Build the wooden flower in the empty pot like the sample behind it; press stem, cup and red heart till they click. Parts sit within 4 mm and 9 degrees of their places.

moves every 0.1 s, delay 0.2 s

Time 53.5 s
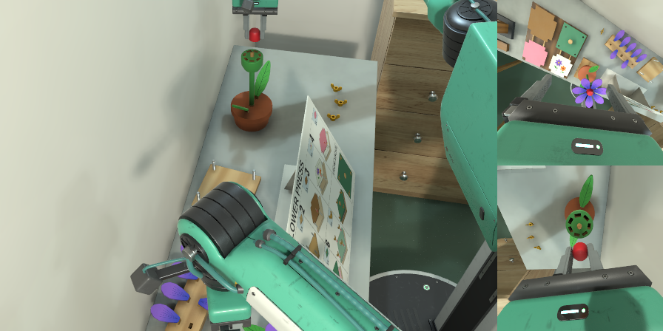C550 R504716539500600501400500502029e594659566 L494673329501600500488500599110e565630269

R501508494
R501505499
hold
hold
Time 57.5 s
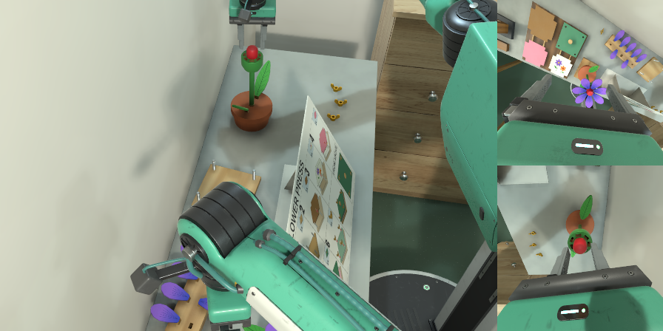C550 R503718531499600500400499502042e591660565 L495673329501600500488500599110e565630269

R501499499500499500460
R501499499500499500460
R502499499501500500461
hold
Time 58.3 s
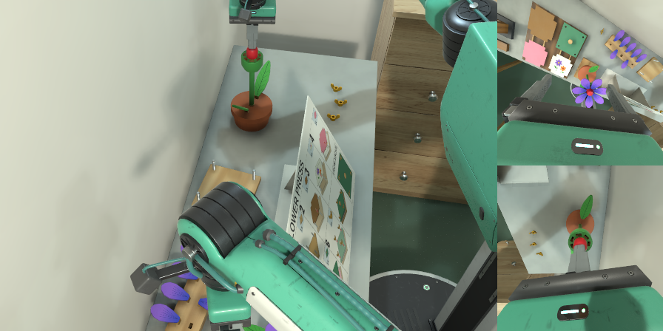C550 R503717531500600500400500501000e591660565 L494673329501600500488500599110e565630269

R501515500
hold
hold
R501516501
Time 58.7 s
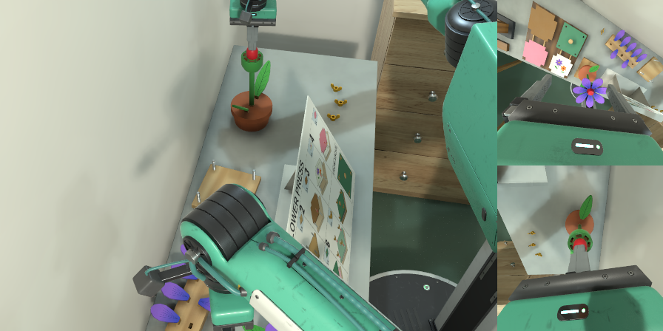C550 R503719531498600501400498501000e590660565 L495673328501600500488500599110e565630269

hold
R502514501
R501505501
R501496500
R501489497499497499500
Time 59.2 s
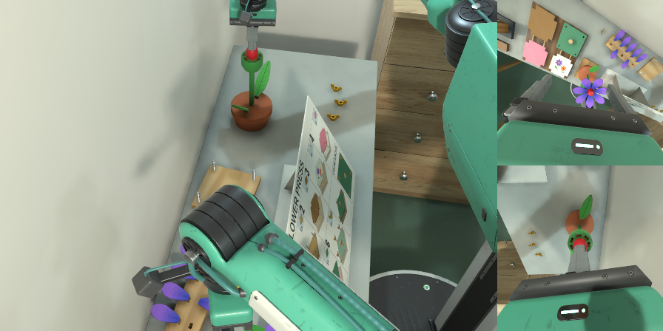C550 R503719531499600501400499501000e590661565 L495673328501600500488500599110e565630269

R502484492499492500500
R504487480500479500500
R503495468500467501510
R501504459500456500509
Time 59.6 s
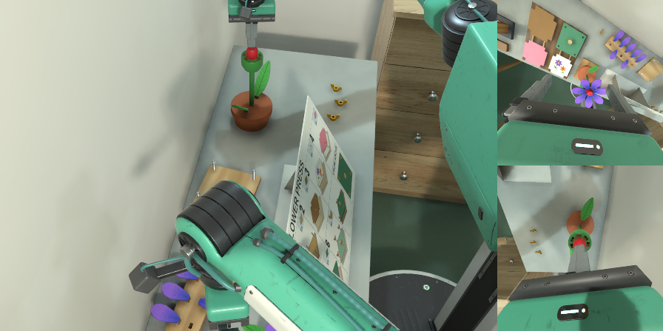C550 R503715530500600500400500493000e590661565 L494673329501600500488500599110e565630269

R500510454500449500510
R498513452500446500500
R497515452500445500508e469509490
R496517452499445500500e466510487
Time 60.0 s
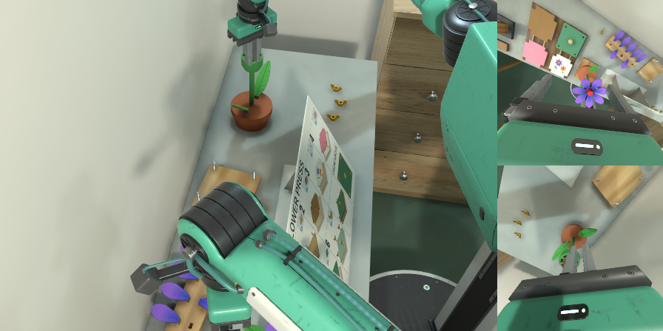C550 R503717512500600500425500434014e583663563 L494673329501600500488500599110e565630269

R495518452499445500505e465511485
R493520453500446499500e461514481
R490521455500446499506e460515478
R488522455500446499500e460517475
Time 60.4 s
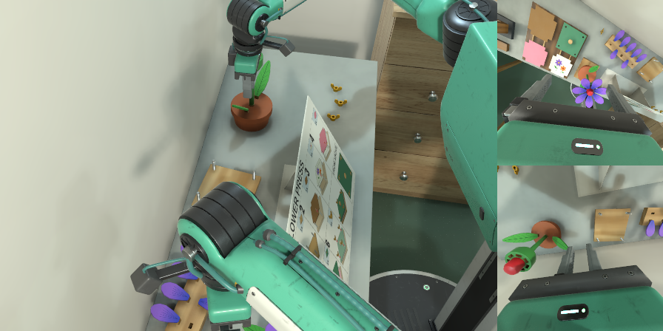C550 R501725493500600500495500400025e570667558 L495673329501600500488500599110e565630269

R487523455500445499506e460516472
R486525455500445499500e460514469
R484525456501445499505
R483525457501446500500
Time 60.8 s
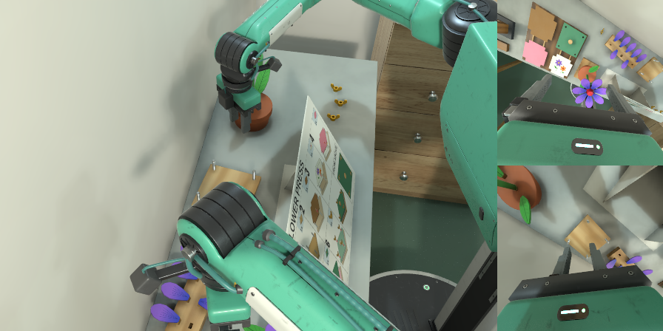C550 R495735474502600501567500426037e553673548 L494673329501600500488500599110e565630269

R482525457501445500504
R481525457502445500500
R480525457502445500500
R479526456502445501500
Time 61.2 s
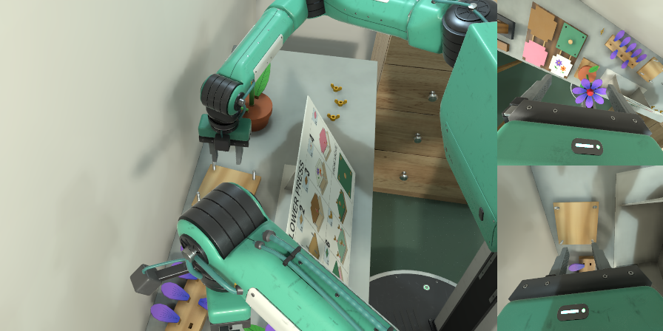C550 R487746456501600505600499495046e538679534 L494673329501600500488500599110e566630269

R478526457501446501500
R479525458501448502500
R480525462501452502500e481506460
R485523471501463502500
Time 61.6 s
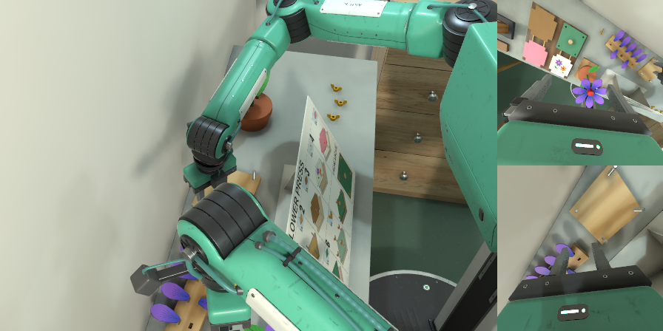C550 R479756440496600506580499560046e527684517 L494673328501600500488500599110e566630269

R489519480500474501500
R495514489499486501500
R498509496499494501500
R500504500500498501500
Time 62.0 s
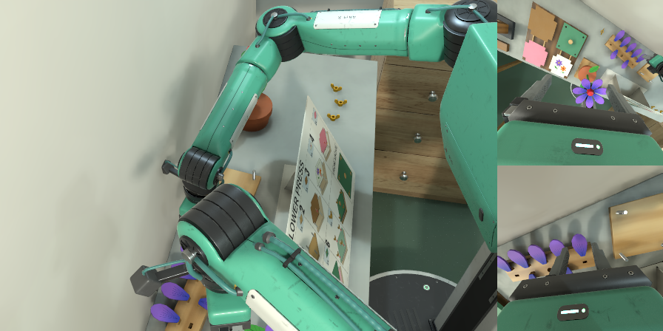C550 R472766426492600504534499594046e521686504 L494673328501600500488500599110e566630269

hold
R501499500
hold
hold
hold
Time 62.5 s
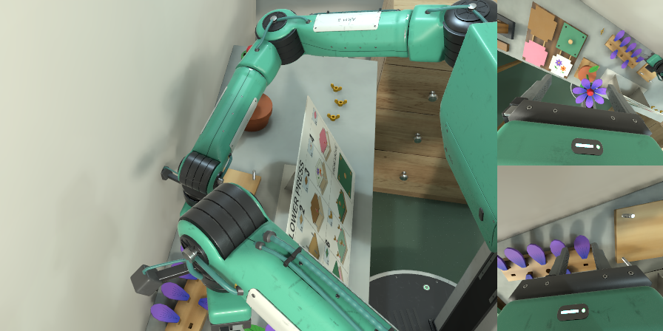C550 R472768425490599504531500595046e521688502 L495673328501600500488500599110e566630269

hold
R501500501
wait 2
R501499501
hold
R501502502
R500509503
R499514504499500500500
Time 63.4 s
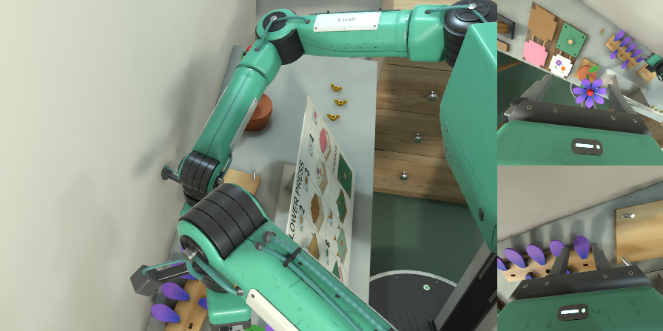C550 R472768425490599504531500595046e521688502 L495673328501600500488500599110e566630269

R499515503
R500512503
R501509501
R501504501
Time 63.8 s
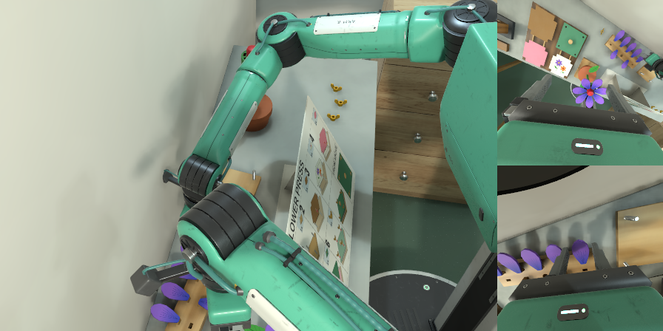C550 R471773426491600503531500595046e522690502 L495673328501600500488500599110e566630269

R501501500
hold
R501499501500500500460
R501499501500500500460
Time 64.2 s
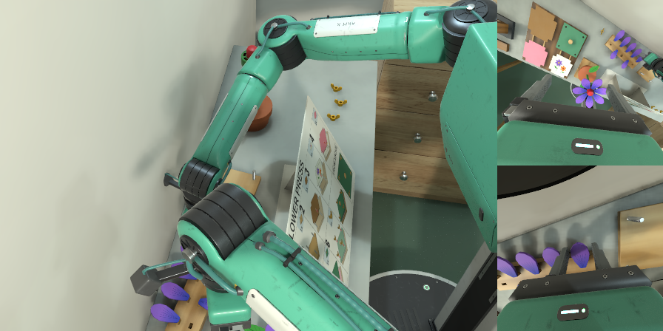C550 R471776427491600503531500595046e522691502 L495673328501600500488500599110e566630269

R501499501500500500464
hold
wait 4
R501492500
R501484501
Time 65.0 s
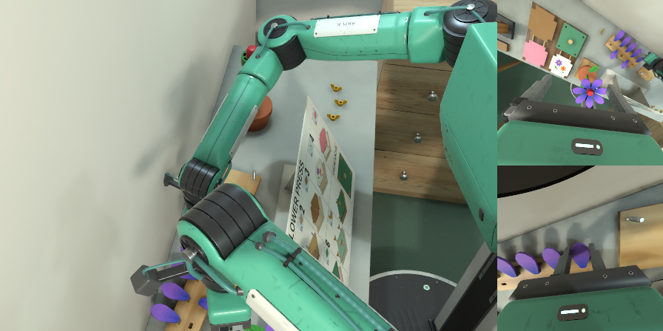C550 R471776427491600503531500595035e522691502 L495673328501600500488500599110e566630269

R500476501
R502473504500503500500
R507470515500510500500
R513468529500519500500
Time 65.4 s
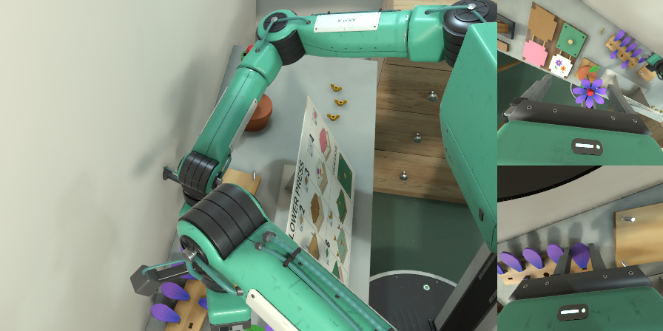C550 R471769427491600503532500595035e521689503 L495673328501600500488500599110e566630269

R519466543500529500500
R523465553501536500500
R526466558501540500500
R528467559501541500500
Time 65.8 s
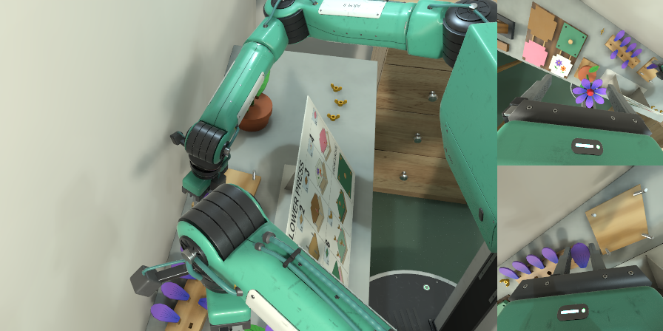C550 R476756440491599506560501580035e525683515 L494673328501600500488500599110e566630269

R527467559501541500500
R527467559501541499500
R527467559501541499500
R527467559501541499500
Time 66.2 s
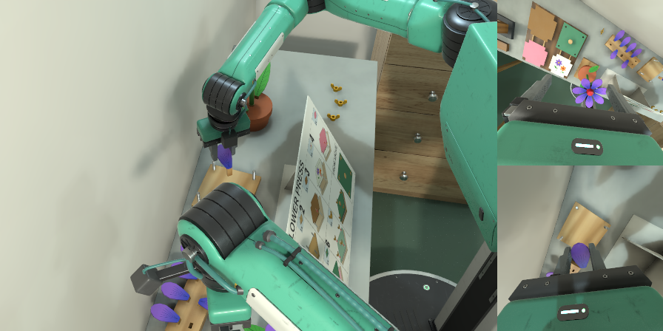C550 R486744462495599510591501541035e538676535 L495673329501600500488500599110e566630269

R527467559501541499500
R527467559501541499500
R527467558501541499500
R527467557501541499500
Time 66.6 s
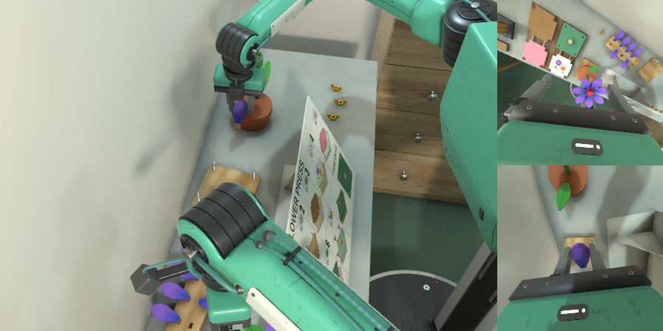C550 R498729489503599511597500476035e556670551 L495673329501600500488500599110e566630269

R527467557501541499500
R526467556501540499500
R525470554501539499500
R523475550501536499500
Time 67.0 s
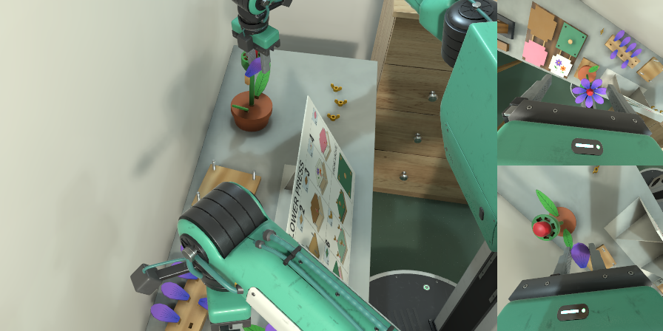C550 R509716514510599508567499426035e577663562 L495673329501600500488500599110e566630269

R518485539501528499500
R512496526500519499500
R507504512500509499500
R503507504501503500500
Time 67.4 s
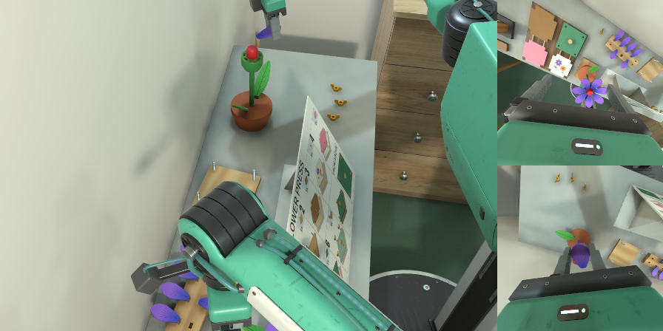C550 R517707533514599503526499404035e595659566 L495673329501600500488500599110e565630269

hold
R501501499
hold
hold
